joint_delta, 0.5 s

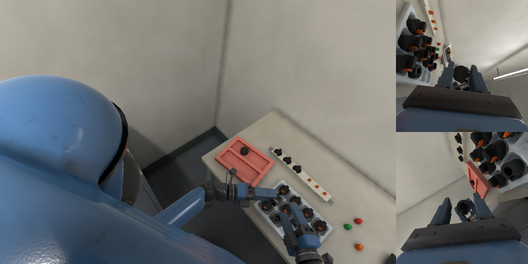R joints 5 -31 121 70 -46 -150, 409 -94 925, 75 61 -25, -37 7 -93, 52. L joints -13 -19 101 104 -45 160, 422 -22 927, 55 -83 7, -10 1 99, 38. Torso joints 686. Base. Camera 87 46 1603, 47 37 -80, 62 -78 0

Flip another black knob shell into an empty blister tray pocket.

R445503501480548530500 L459502500517539486495 B500500500
